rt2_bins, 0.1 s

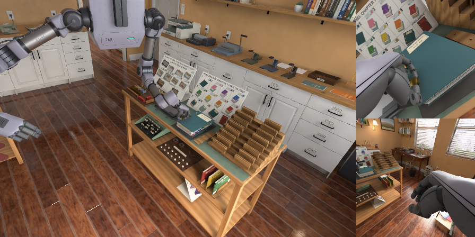R 419 -479 307, -19 49 -85, 81 57 15, 14, tips 15 32 125, 22 62 125, 5 61 126, -11 40 66, -27 37 60. L 280 336 52, -1 0 -100, 10 -100 0, 7, tips 15 -30 108, 22 -59 110, 5 -45 63, -12 -43 56, -28 -40 51. Base. Camera 1247 -357 867, -68 46 -56, 51 86 8

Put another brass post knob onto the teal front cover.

0 128 128 128 128 128 128 218 128 128 128 128 128 128 128 128 128 128 128 128 128 128 128 128 128 128 128 128 83 255 128 126 128 128 129 128 128 128 128 128 128 128 128 128 128 128 128 128
